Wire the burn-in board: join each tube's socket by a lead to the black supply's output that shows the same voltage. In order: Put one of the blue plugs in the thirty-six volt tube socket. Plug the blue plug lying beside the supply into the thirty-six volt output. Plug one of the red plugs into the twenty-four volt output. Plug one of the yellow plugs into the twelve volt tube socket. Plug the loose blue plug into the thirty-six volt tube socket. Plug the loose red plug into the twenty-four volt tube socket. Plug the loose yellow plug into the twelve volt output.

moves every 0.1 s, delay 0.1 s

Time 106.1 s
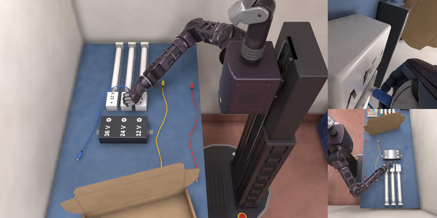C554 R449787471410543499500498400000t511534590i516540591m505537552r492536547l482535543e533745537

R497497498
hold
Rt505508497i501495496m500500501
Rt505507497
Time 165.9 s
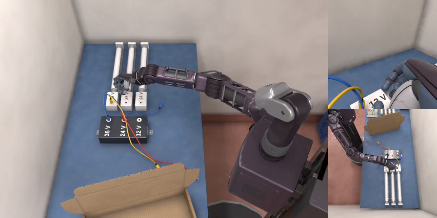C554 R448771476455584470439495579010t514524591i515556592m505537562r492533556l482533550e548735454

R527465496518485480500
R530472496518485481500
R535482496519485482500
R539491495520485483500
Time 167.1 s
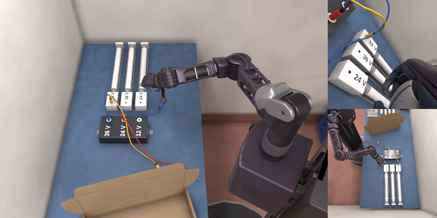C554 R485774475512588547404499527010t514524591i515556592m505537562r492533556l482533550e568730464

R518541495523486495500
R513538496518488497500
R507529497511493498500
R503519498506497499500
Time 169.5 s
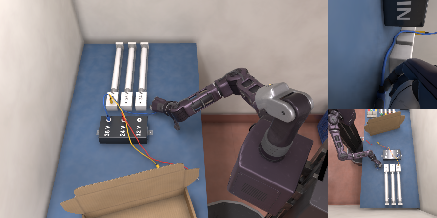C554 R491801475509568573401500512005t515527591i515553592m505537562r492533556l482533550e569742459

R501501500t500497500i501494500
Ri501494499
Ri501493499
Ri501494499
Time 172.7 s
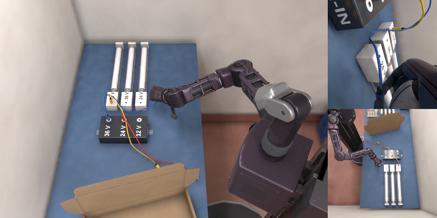C554 R488782475511582556402499521003t514526591i515546592m505538553r491536547l482535543e570731464

R487458502473511509500
R486458501473511510500
R484461501474511511500
R481467500475511512500
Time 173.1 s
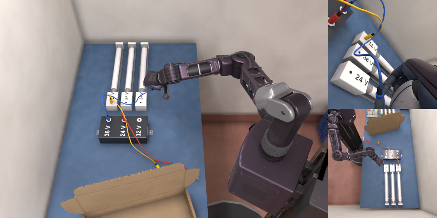C554 R483766475506597522407497536003t514526591i515546592m505538553r491536547l482535543e569724466

R474478500475510513500
R468488500476510514500
R465500500476510515500
R466510500477511516500t502509495r500501500
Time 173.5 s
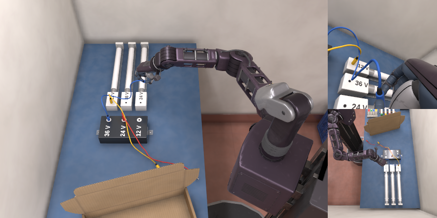C554 R471758475489599488413496550003t514526591i515546592m505538553r491536547l482535543e563725464

R470520499478510516500t502511494i502490494
R474528499479510517500t502512493i503489493
R478534499480510518500t502514492i503487492
R481536498481510518500t502516491i503486491
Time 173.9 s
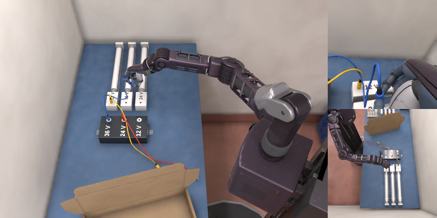C554 R459766474465586463422495562003t515526591i515546592m505538553r491536547l482535543e558735459

R487536497485508515500t502517490i503485490
R491534496490506511500
R495526496495504506500t502515491i503487491
R497518496t502513493i502488493
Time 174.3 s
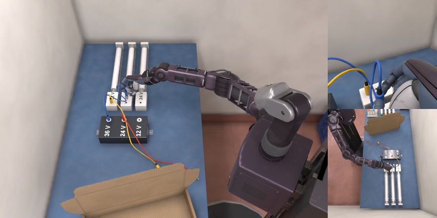C554 R453779473446570452430494571003t515526591i516546592m505538553r491536547l482535543e555745453

R499509497t501509495i501493496
Rt501508495
hold
hold
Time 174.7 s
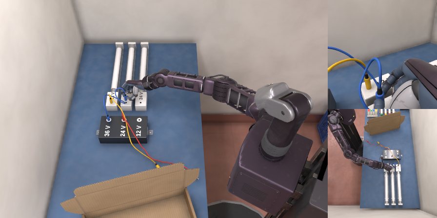C554 R452783473445569452430494572003t515526591i515546592m505538553r491536547l482535543e555746452

hold
hold
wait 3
R499502498502500501500e501498501
R499504497504500501500e500499501
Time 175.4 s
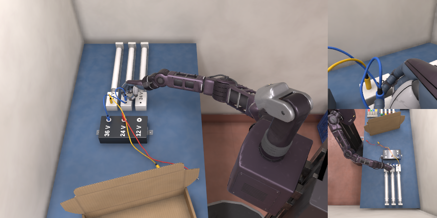C554 R452783472445569453430493571003t515526590i515546592m505538553r491536547l482535543e555746452

R499506497504500500500
R500506498
R500508499
R501508499
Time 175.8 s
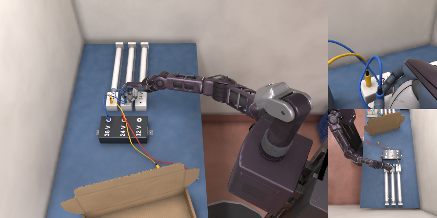C554 R452786472445571455430490571003t515526590i515546592m505538553r491536547l482535543e554746451

hold
Rt500510495i502491495
R500502499t499511494i502490494
Rt500513494i502488493
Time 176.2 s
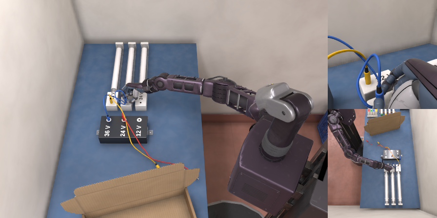C554 R452787472445570455430490571003t516526590i517546592m505538553r491536547l482535543e554747451

Rt500515493i501487492
R500503499t501520488i503482487
R501505499
R501506499t501521487i504480486
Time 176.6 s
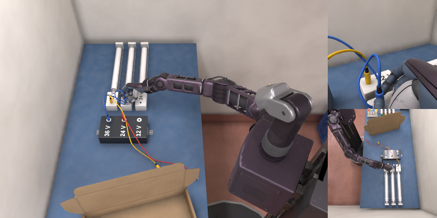C554 R452787472444570455430490571003t516526590i516546592m505538553r491536547l482535543e554747450

R501508499
hold
hold
R500505498
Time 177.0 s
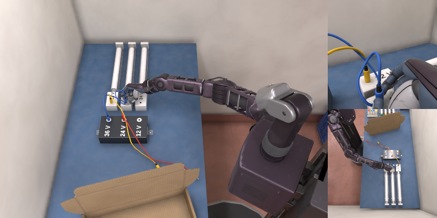C554 R452788472444570455431490571003t516527590i516546593m505538553r491536547l482535543e553747450

hold
hold
hold
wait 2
R500501499500500500500t500518489i504482487
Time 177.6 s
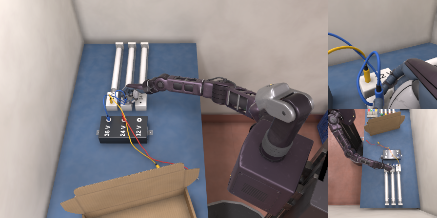C554 R452788472444570456431490571003t516527590i516546593m505538553r491536547l482535543e553747450

R500499499t500508496i502492495
R500498499t500499500i500501500
R500496499t500497500i499503500
R499492498498500499500t500495500i498505500
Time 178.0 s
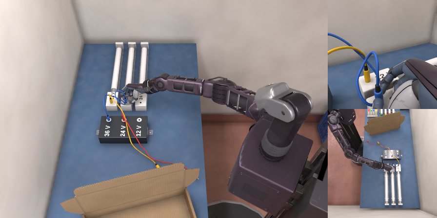C554 R452788472444570455431490571005t516525591i516548593m505538553r491536547l482535543e554747450

R499489498497500497500t499494500i499508499m500499503r500498502l500499503
R500488498497500497500t499498500i499506499m500499506r500499502
R500490498498500497500t499503500m500499506r500498505l501499505
R500494498t499504500i499500500m500500505r500500504l500500503
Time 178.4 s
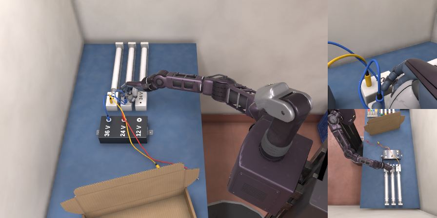C554 R452784472447570453430495572011t516522591i515555592m505536558r491535550l482534546e554745452

Rm500500504r500500502l500500502
Rr500500502l500500501
Rl500500501
R501499499r500500502
Rt500504500i501495500r500499502l501499502
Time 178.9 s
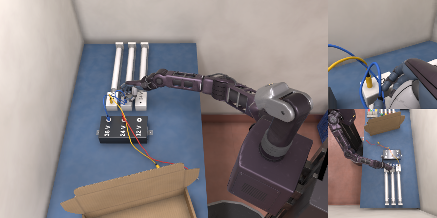C554 R452783472447571453430496572008t515525591i514555592m505536562r491534554l481534549e554744452

hold
Ri501494500
Rt500502500i501494500
R500499499i501494500
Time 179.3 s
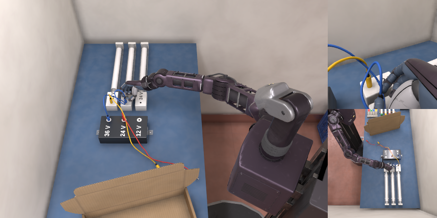C554 R452783472447570453430496572002t515528591i516548592m505536562r492533555l482533550e554744452

Rt500498499i500498499
Rt500503497i500497497l500500499
Rt501508495i501494495m500500498r500500498l500500498
Rt501509496i502492495m500500497l501500498
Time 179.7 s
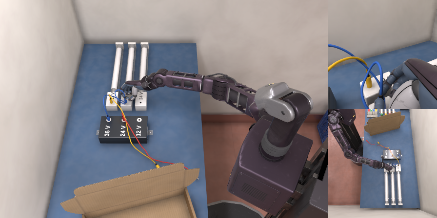C554 R452783472447571453430496572001t515527590i516546591m505536562r492533555l482533549e554744452

Rt500506498i501495498r500500497l501500498
R500501499t500505498m500500497l501500498
R500504499t500506498i497495498r500500498
R500509499t500505498i499495498m500500497r500500498l500500498
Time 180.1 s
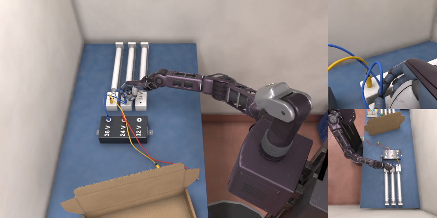C554 R452783472447570453430496572001t515527590i516545592m505536558r492533552l483533547e553744452

R500513498t500507498i500494497r500500498
R501515498t500508496i501494497m500500497r500500498l500500498
Rt500510495i501494498r500501498l500501498
Rt500511495i501494499
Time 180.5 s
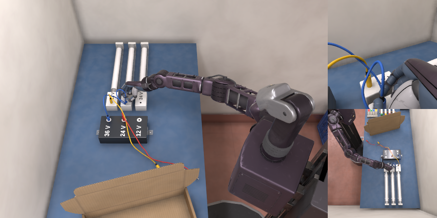C554 R452784472446570453431495572001t516526591i516543588m505536554r492533549l482533544e552745451

Rt500512495i501493499m500501499r500501499
Rt499513495r500501499l500501499
R501510497t499510496i500495499
R501505497t499503499i500498500
R501500497t500499500i500501500m500499501r500499501l500499501
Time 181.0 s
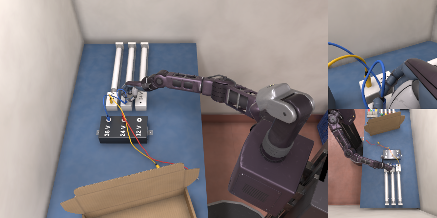C554 R452784472446570453431495572001t517526591i516543588m505537553r492535548l482534543e553745451

R500497498t500496500i500503500
R500495498t500494501i500505500
Rt498486500i498520502m500500504r500500502l500500501
Rt497490499m500500505r500501504
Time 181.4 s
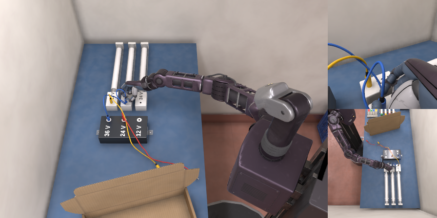C554 R452783472447571453430496572013t516519592i516551589m505536555r492534549l482533544e554744452

R500500499501500500500i498514502m500500505l501499504
R500503499503500500500i498505501m500500504r500500503
R500505499506500500500i499502501m500500503r500499502
R500507499507500500500r500500502l500500502
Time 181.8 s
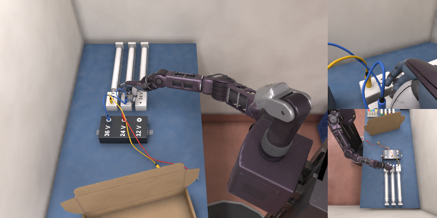C554 R452785472447572455430494571025t514513590i513565591m505536561r492534554l482532548e554745452

R500507500507500500500r500500502
R499507500507500500500
R499506500506500500500l500500501
R499504499504501500500
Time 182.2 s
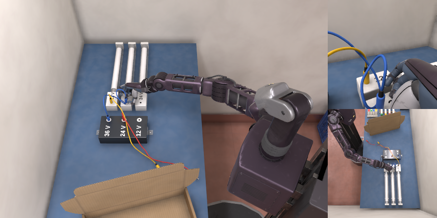C554 R451787473447576462430487571025t514513590i514565591m505536562r492534556l482532550e553746451

R497502498
R494501497501500500500
R491500496
R489499495
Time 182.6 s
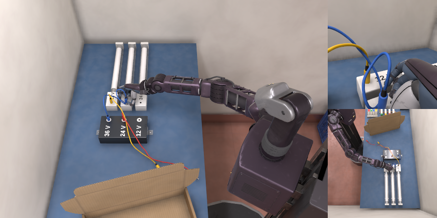C554 R449789472447577463431486571025t514513590i514565591m505536562r492534556l482532550e551746450

R489498495
R490498495
R494498496
hold
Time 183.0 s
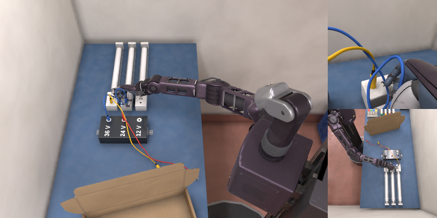C554 R446788471447577463431486571025t514513590i514565591m505536562r492534556l482532550e547745448

hold
hold
R505499500
R510499502
R514498503
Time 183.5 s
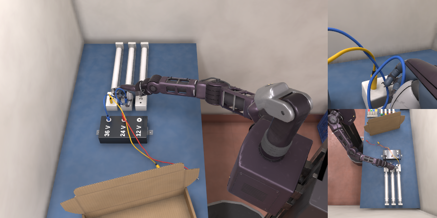C554 R447788471447577464431486571025t514513590i514565591m505536562r492534556l482532550e548745449

R514497503t500505500i500494500
R510495501496500502500t501511500i501489500
R505494500492499504500i501495500
R503494499489499505500t501507500i501495500
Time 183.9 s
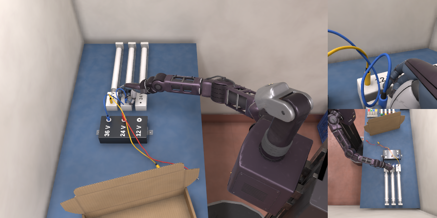C554 R451786472446574460431488571013t514521590i514557592m505536562r492534556l482532550e553746451

R503494498489499505500t499496500i500498499
R503494498489499504500t499498499i500494498m500500498r500500498l500501498
R503494499490499504500t500505498i502490496m500500497l501500498
R502495499492499504500t501508497i502490496r500500497l501500498
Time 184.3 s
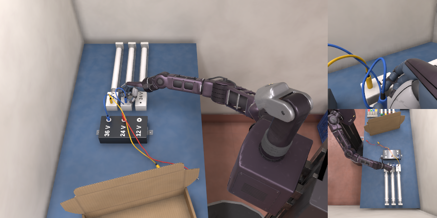C554 R452784472442563449430494571009t514522590i515551590m505536560r492534554l482533549e553747450

R501496498494500503500t501502501i500503502m500500502r500500501l500500502
Rt500499501i498507504m500500502l500500501
Rt500498502i498507503m500500502l500500501
Rm500501501l500500501
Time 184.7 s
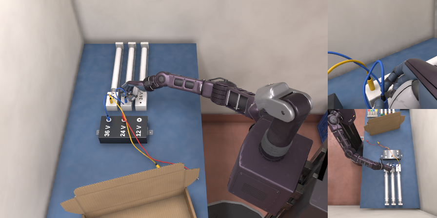C554 R452783472441559445430496572007t514525590i515553592m505536561r492534555l482533549e553748449

hold
Rm500500501
R501499500
R502499501499500500500
R502500502t500505500i501495500
hold
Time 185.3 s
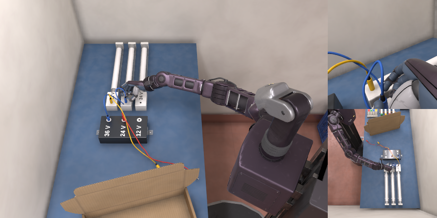C554 R452783472440559445430497572008t514525591i515554592m505536563r492534555l482533550e553748449

Ri501495500
Rt500497500i500495500
Ri500495500
Ri500495500
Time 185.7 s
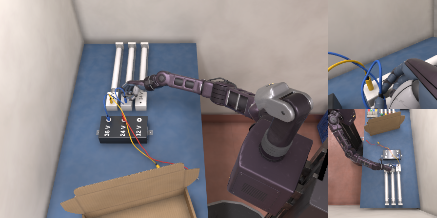C554 R452783473441558445430497572003t514527591i515548592m505536563r492534555l482533550e553748449

Rt500501499i500499499
Rt501505498i501497498m500500499l500500499
Rt501510496i501493495m500500497r500500498l500500498
Rt501513494i502489493l501500498
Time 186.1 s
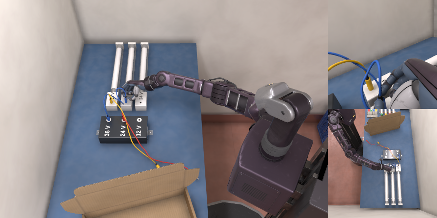C554 R452783473441558445430497572003t514526591i516546592m505536562r492534555l482533550e553748449

R500499498m500500497r500500497l501500498
R500501497m500500497l501500498
R500503497t502513494r500500498l500500498
R500505497m500500497r500500498l500500498
